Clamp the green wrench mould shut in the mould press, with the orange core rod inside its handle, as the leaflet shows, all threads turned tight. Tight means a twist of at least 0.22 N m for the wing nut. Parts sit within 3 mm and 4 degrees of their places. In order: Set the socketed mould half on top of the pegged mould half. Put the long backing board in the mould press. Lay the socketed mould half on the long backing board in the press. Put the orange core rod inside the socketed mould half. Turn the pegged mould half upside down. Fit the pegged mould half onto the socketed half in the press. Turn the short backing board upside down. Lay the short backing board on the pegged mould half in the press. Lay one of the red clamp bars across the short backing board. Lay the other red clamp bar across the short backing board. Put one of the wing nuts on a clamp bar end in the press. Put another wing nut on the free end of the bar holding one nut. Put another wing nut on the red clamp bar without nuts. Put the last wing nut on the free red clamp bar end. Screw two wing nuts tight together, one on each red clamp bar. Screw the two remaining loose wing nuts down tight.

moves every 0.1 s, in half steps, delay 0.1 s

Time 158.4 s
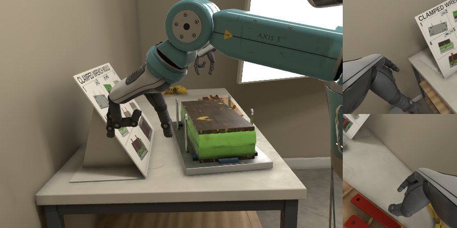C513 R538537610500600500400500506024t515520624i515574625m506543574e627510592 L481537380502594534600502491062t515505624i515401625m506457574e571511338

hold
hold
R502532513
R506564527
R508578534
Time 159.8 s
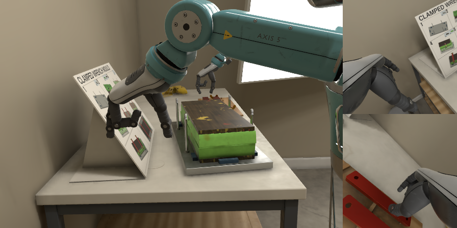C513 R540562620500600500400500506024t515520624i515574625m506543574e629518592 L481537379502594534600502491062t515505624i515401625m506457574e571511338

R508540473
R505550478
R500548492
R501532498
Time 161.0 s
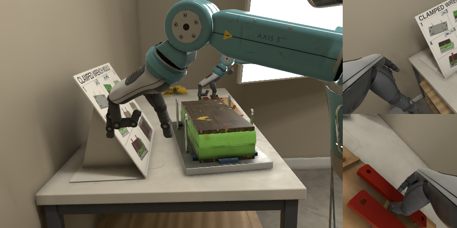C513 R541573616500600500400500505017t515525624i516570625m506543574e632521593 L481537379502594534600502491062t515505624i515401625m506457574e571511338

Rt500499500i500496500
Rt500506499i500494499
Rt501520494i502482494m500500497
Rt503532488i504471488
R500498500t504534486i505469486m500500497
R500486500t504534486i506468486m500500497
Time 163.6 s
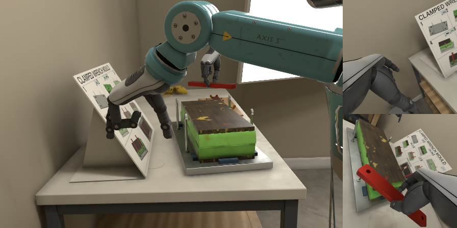C513 R536540540500600500427500431012t515528624i516566625m506545563e615512588 L481537380502594534600501491062t515505624i515401625m506457574e571511338

R496482405500470500500
R494488404500472500500
R494492404498472499500
R495490402498470501500e443492460
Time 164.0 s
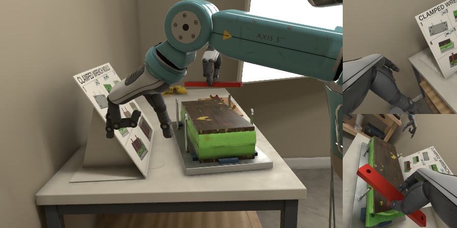C513 R535536519500600501444501417012t515528624i516566625m506545563e602509582 L481537380502594534600501491062t515505624i515401625m506457574e571511338

R495492402499470502500e441490453
R495492402500470500500e441492446
R495492402498470499500e443492441
R494492404499470502500
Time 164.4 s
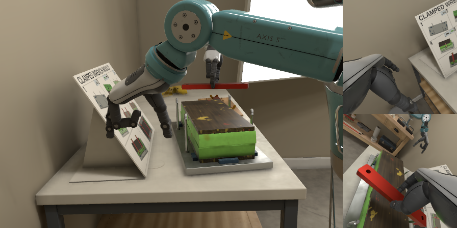C513 R533535498501600500464500407012t515528624i516566625m506545563e589508571 L481537379502594534600501491062t515505624i515401625m506457574e571511338

R494494404500472500500
R495494402500472500500
R495492402499470502500
R495492402499470502500e460492412
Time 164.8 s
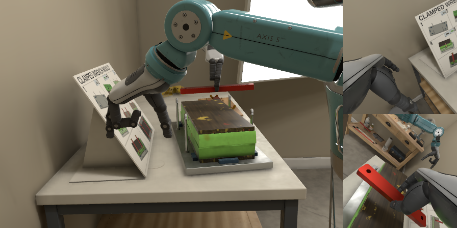C513 R532534477500600501485501401012t515528624i516566625m506545563e577506555 L481537379502594534600501491062t515505624i515401625m506457574e571511338

R496492405500472500500e466490408
R496494419500476500500e475492417
R496494438498482501500e484494436
R498496466498490501500
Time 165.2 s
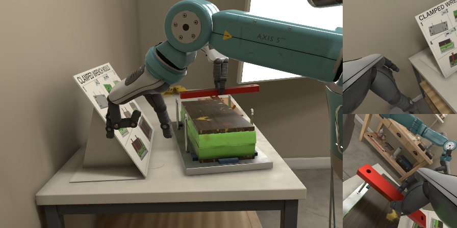C513 R531533458501600500505500400012t515528624i516566625m506545563e569505536 L481537379502594534600501491062t515505624i515401625m506457574e571511338

hold
hold
hold
hold
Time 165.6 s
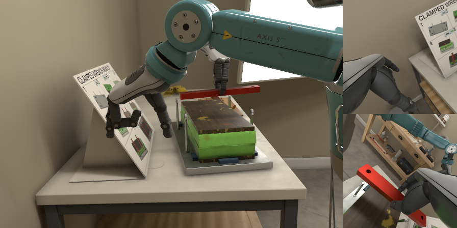C513 R531532455500600500508500400012t515528624i516566625m506545563e568505532 L481537380502594534600502491062t515505624i515401625m506457574e571511338

hold
R502498501
hold
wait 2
R498522499501502502500
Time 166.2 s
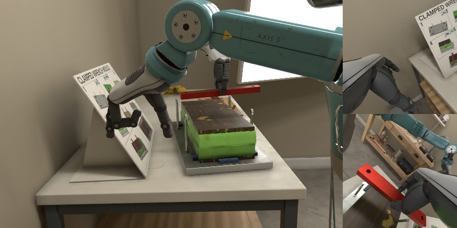C513 R531532455500600500508500400012t515528624i516566625m506545563e568505532 L481537379502594534600501491062t515505624i515401625m506457574e571511338

R495546496501502504500
R495550496499502504500
R499538498
R500520500
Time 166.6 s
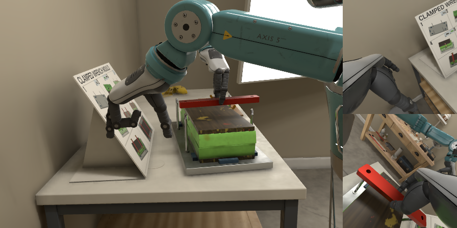C513 R530540455498600500507500400012t515528624i516566625m506545563e568509533 L481537379502594534600501491062t515505624i515401625m506457574e571511338

hold
hold
hold
R501502498499500502500
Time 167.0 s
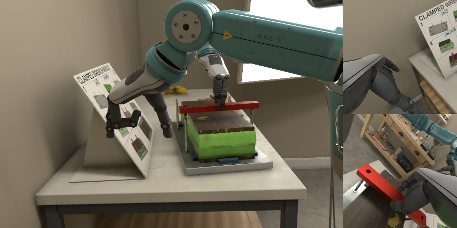C513 R530543455497600500506500400012t515528624i516566625m506545563e568511534 L481537379502594534600501491062t515505624i515401625m506457574e571511338

R501508498
R502510499
R500508500
R500504500
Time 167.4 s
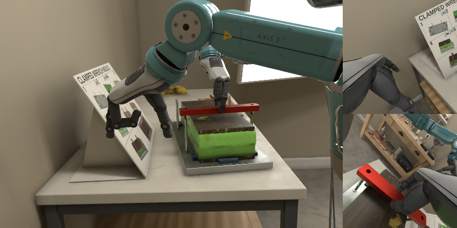C513 R530545454497600499506499400012t515528624i516566625m506545563e568512534 L481537379502594534600501491062t515505624i515401625m506457574e571511338

hold
hold
hold
R500504500
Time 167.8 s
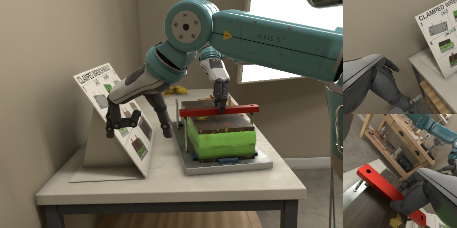C513 R530545454497600499506499400012t515528624i516566625m506545563e568512534 L481537379502594534600501491062t515505624i515401625m506457574e571511338

R500510500
R499510502
R498506501
R498502499
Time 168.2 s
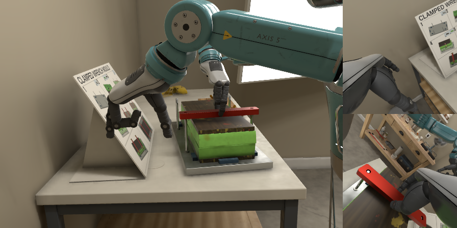C513 R530547454497600499506500400012t515528624i516566625m506545563e568513534 L481537379502594534600501491062t515505624i515401625m506457574e571511338

R501500496
R503500497
hold
R502500501
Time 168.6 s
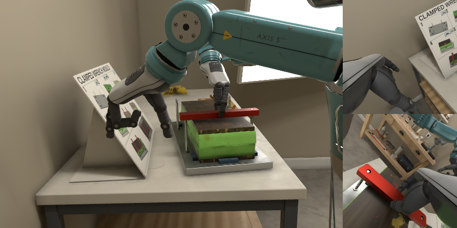C513 R530548454497600499506500400012t515528624i516566625m506545563e568514534 L481537379502594534600501491062t515505624i515401625m506457574e571511338

R502500501
R501500502
R501502502
R499504502e501496502
R498504501e501496502
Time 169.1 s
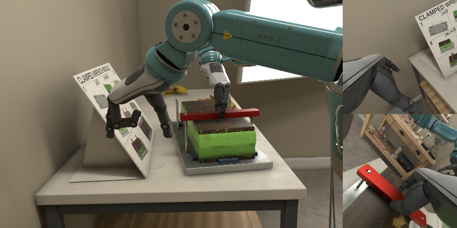C513 R530548454497600499506500400012t515528624i516566625m506545563e568514535 L481537379502594534600501491062t515505624i515401625m506457574e571511338

R498506499e501500502
R501510498
hold
hold
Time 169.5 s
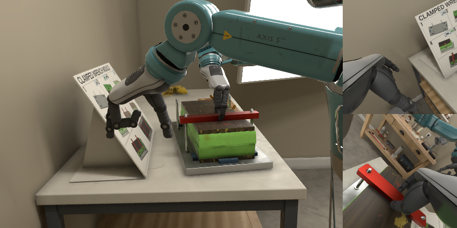C513 R530550454497600499506499400012t515528624i516566625m506545563e568514535 L481537379502594534600501491062t515505624i515401625m506457574e571511338

hold
R500502500t503526491i504475491
Rt501509498i501491498
Rt500499500i499500500
Ri499501500
Rt500499500i500502500
Rt500498500i500502500
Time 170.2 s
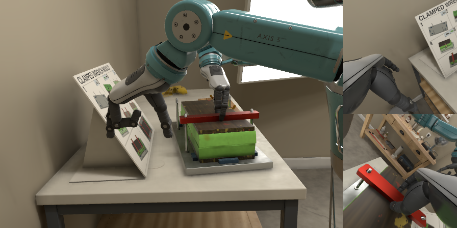C513 R530550454497600499506499400016t515526624i515568625m506545563e568514535 L481537379502594534600502491062t515505624i515401625m506457574e571511338

Rt500493500i500505500m500500502
Rt500491500i500507500m500499506
Rt500493500i500505500
Rt500498500m500500506
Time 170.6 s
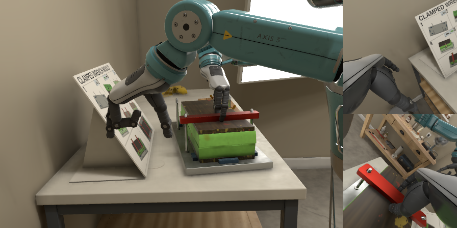C513 R530550454497600499506500400025t515519624i516574625m506544566e568514535 L481537379502594534600501491062t515505624i515401625m506457574e571511338

R500496500m500500506
R500478500
R501460504500502500500t500501500i500499500m500500503
R503454524500508500500m500500502
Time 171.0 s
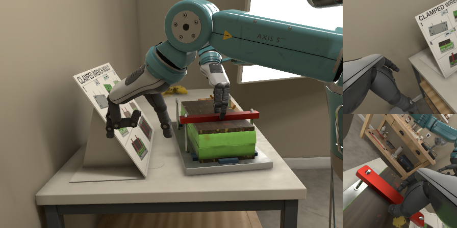C513 R530547454497600499506500400026t515519624i516575625m506544573e568513535 L481537379502594534600501491062t515505624i515401625m506457574e571511338

R506458548500514500500
R512472577500520500500
R514488598500526500500e540492596
R515496609499530498500e550494601
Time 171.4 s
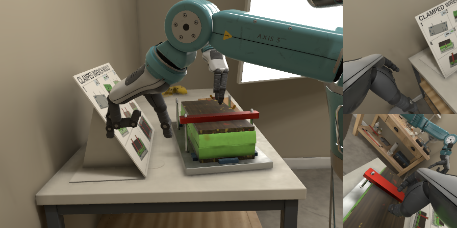C513 R532540467496600500494499400025t515519624i516574625m506544574e571509544 L481537379502594534600501491062t515505624i515401625m506457574e571511338

R515496609499530498500
R515496607501530498500
R515496607501530498500
R515496607501530498500
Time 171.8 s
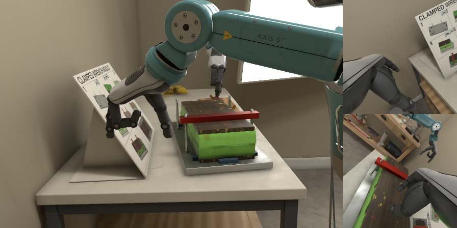C513 R535539490497600500471499404025t515519624i516574625m506544574e583509565 L481537379502594534600501491062t515505624i515401625m506457574e571511338

R515498607501530498500e574498567
R515496607501530498500e574496558
R515496609501530498500e576502553
R515498609500530500500e572504543
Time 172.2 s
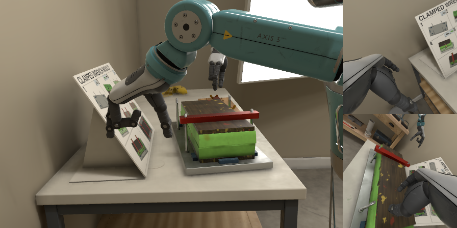C513 R538538514497600500450499413025t515519624i516574625m506544574e599510580 L481537379502594534600502491062t515505624i515401625m506457574e571511338

R515498607500530500500e572504537
R515502607501530498500e574508533
R515508607501530498500e568504525
R513514607501530498500
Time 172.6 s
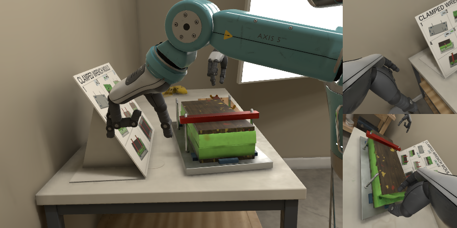C513 R542538537498600500432499427025t515519624i516574625m506544574e615511588 L481537379502594534600501491062t515505624i515401625m506457574e571511338

R514516605500528500500
R514522605500528500500
R514528605501530498500
R514528605501530498500
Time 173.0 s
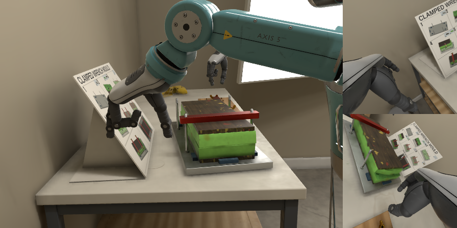C513 R545543560498600500418499443025t515519624i516574625m506544574e629513592 L481537379502594534600502491062t515505624i515401625m506457574e571511338

R514528603500528500500
R514530603500528500500
R514530605501530498500
R514530605502530499500
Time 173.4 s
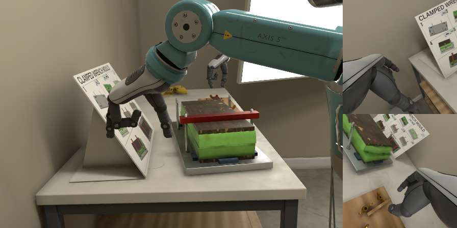C513 R548549583499600500407499463025t515519624i516574625m506544574e639515593 L481537379502594534600502491062t515505624i515401625m506457574e571511338

R516528605502530501500
R514528603500528500500
R514530605500528500500
R514530605500530500500
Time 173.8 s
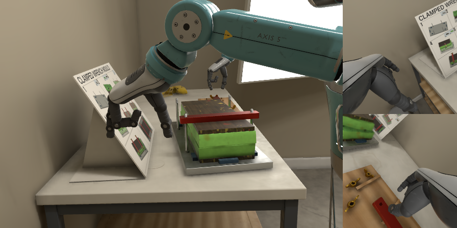C513 R551555606500600500401500484025t515519624i516574625m506544574e643516593 L481537379502594534600502491062t515505624i515401625m506457574e571511338

R515528601501530498500
R511524585502524499500
R509520566502518501500
R503510537502510501500e494496500
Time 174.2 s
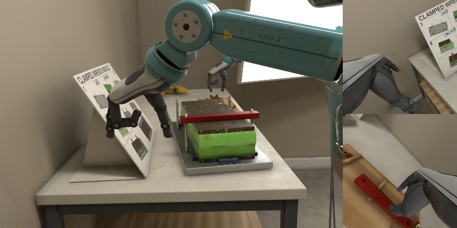C513 R554561626500600500400500503025t515519624i516574625m506544574e641517593 L481537379502594534600502491062t515505624i515401625m506457574e571511338

hold
hold
hold
R503522484500502500500
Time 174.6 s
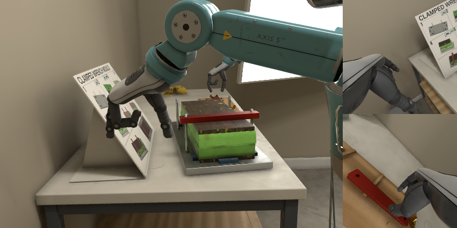C513 R555562629500600500400500506025t515519624i516574625m506544574e640517593 L481537379502594534600501491062t515505624i515401625m506457574e571511338

R503546470500504500500
R502556473500504500500
R502550488
R501532498
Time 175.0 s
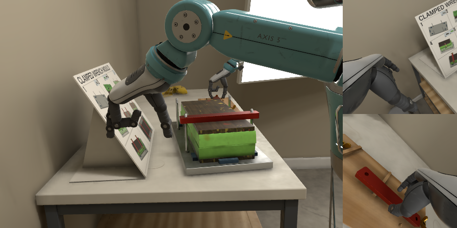C513 R555571624500600500400500508025t515519624i516574625m506544574e643518593 L481537379502594534600502491062t515505624i515401625m506457574e571511338

hold
hold
Rt500503500i500497500
Rt500505500i500495500
hold
